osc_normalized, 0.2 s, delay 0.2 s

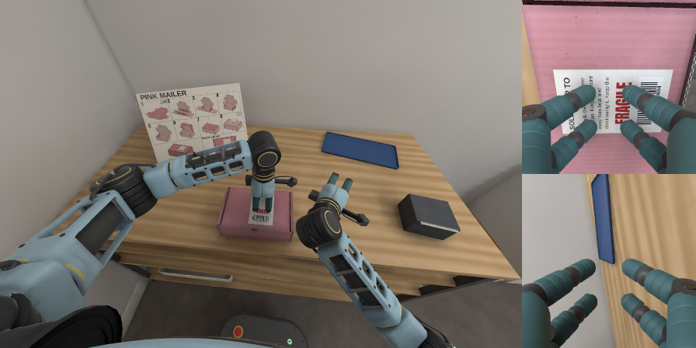R 494 -168 964, 83 -40 -39, -35 16 -92, 22, tips 19 -19 131, 19 19 131, -19 19 131, -19 -19 131. L 451 49 898, -1 0 -100, -100 -5 1, 22, tips 19 19 131, 19 -19 131, -19 -19 131, -19 19 131. Base. Head 8 48. Camera 133 11 1395, 66 9 -75, 14 -99 0

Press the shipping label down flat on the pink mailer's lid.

[0.002, 0.000, -0.001, 0.000, 0.000, 0.000, 0.60, 0.000, 0.000, 0.000, 0.000, 0.000, 0.000, 0.000, 0.000, 0.000, 0.000, 0.000, 0.000, 0.001, 0.001, -0.033, 0.000, 0.000, 0.000, 0.60, 0.000, 0.000, 0.000, 0.000, 0.000, 0.000, 0.000, 0.000, 0.000, 0.000, 0.000, 0.000, 0.000, 0.000, 0.000, 0.000, 0.000]
